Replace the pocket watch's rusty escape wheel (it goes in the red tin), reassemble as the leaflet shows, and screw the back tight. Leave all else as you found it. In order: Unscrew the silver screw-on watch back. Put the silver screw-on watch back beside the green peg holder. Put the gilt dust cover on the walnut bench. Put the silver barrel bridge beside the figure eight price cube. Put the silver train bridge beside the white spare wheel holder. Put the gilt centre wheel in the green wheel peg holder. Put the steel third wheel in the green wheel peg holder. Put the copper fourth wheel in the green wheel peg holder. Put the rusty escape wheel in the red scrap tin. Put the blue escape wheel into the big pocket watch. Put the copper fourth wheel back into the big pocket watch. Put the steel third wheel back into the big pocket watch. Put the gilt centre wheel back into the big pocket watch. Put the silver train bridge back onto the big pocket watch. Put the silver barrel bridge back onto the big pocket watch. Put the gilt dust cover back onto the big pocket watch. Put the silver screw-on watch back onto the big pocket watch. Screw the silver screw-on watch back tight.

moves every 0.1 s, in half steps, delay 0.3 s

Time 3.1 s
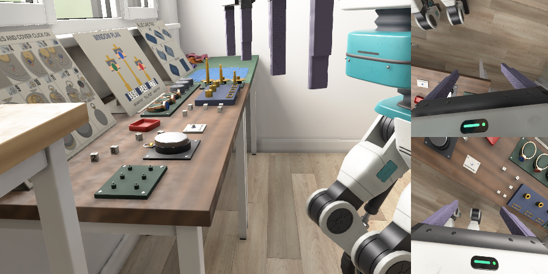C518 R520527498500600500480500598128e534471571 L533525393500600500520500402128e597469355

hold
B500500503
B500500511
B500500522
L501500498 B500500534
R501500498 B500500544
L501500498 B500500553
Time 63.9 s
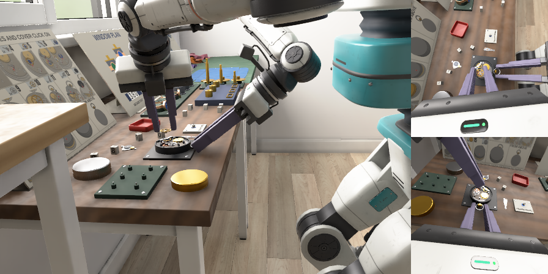C518 R492565439422562513517500599024e520483489 L476554438498584554599496510023e521491341

L474500456501470503500
L473500455502470504500
L473500455502468504500
L476502457502468504500
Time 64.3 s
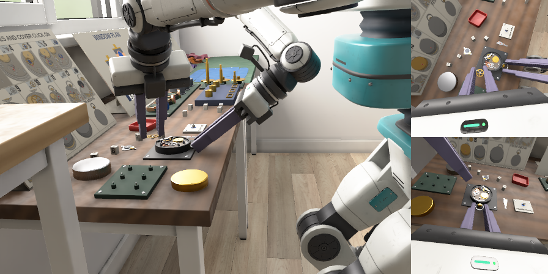C518 R492565439422562513517500599024e520483489 L469554428484585550594498534023e526489335

L478508461502472504500e521496480
L480514465505478503500e518500483
L487526477503486502500e511508491
L493536488502492501500e504512498
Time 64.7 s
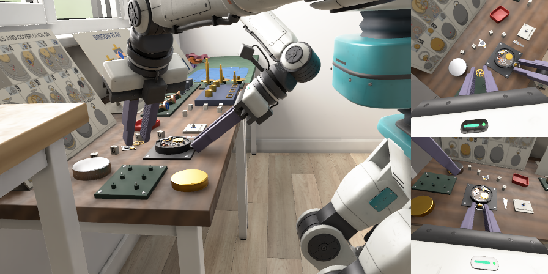C518 R492565439422562513517500599024e520483489 L463554419470584546584500555023e530489329

L498532496
L498522499
L500516500
L502512501
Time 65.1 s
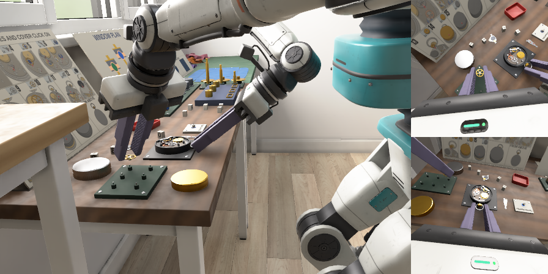C518 R492565439422562513517500599024e520483489 L460559414463582544577500564023e533490327

L500506500
L500502500
hold
hold
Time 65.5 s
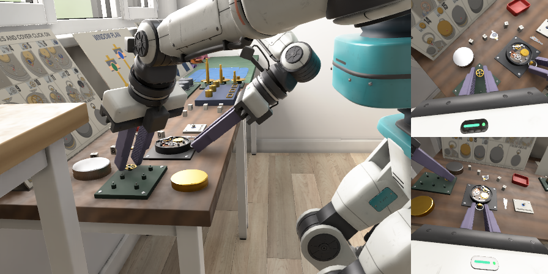C518 R492565439422562513517500599024e520483489 L460563413463582544576500565023e533491328

L500502500500500500510
L500502500500500500509
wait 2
L501488503
L502470504
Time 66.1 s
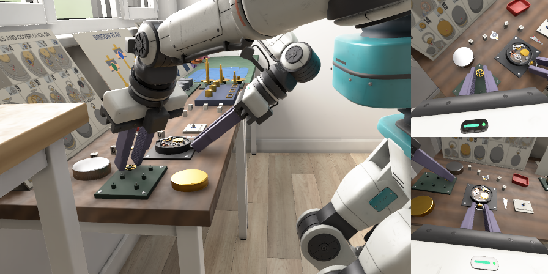C518 R492565439422562513517500599024e520483489 L460563413463582544576500565031e533492328

L508458513500500500491
L520458531500502500500
L533470551503504499500
L543486568504506501500
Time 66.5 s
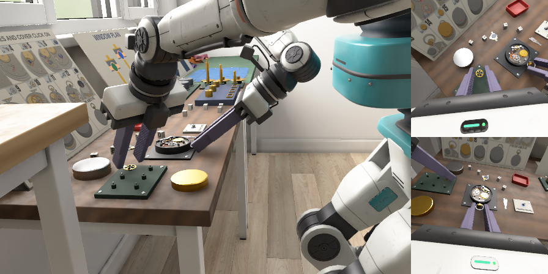C518 R492565439422562513517500599024e520483489 L461560414463582544576500565032e533491327

L548496576504506501500
L547500573504506501500e476504525
L541504561504506501500e480506523
L531510547e483508518
